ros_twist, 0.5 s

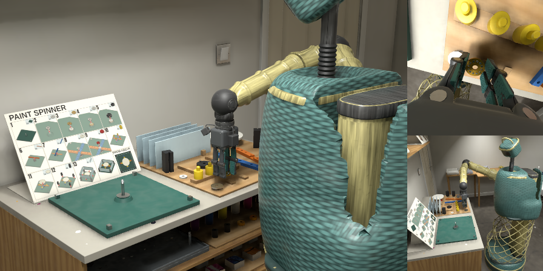R 520 -62 62, -1 0 -100, 14 -99 0, 36. Base. Camera -879 1062 731, 77 -57 -29, -60 -80 -1

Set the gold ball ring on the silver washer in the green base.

twist: {linear: {x: 0.078, y: 0.237, z: 0.061}, angular: {x: 0.00, y: 0.00, z: 0.00}}
gripper: {position: 0.030}
cmd_vel: {linear: {x: 0.000, y: 0.000}, angular: {z: 0.000}}
